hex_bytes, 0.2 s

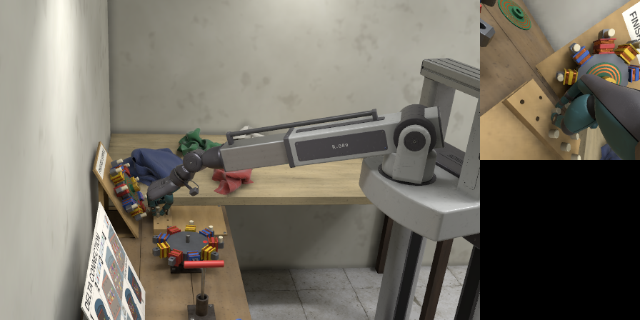R -205 946 1705, -6 96 26, -97 0 -24, 0, tips 15 37 122, 16 61 122, 7 33 77, -8 29 70, -16 30 61. Base. Camera 986, 3 40 92, 100 -7 0

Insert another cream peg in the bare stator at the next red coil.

7D77FA782800800800FFF8008008008008008008018087F08008008007FA8117EC800800800
